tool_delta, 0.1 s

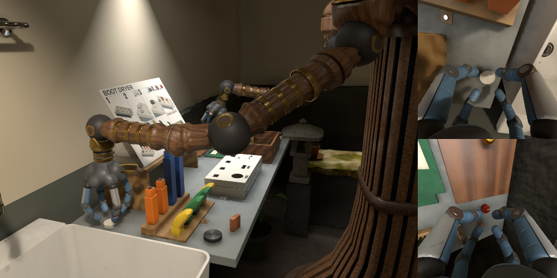R -7 472 1849, -36 88 30, -29 -41 86, 37, tips 0 -29 179, 28 0 179, 0 29 179, -28 0 179. L -339 509 930, -1 100 -2, 61 -1 -79, 60, tips 0 40 179, 40 0 179, 0 -39 179, -39 0 179. Base. Camera 555, -1 28 96, 100 3 0

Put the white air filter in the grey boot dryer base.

R500500500500500500501t500500500i500500500m500500500r500500500 L499500514500502501501t500500500i500500500m500500500r500500500 B500500500
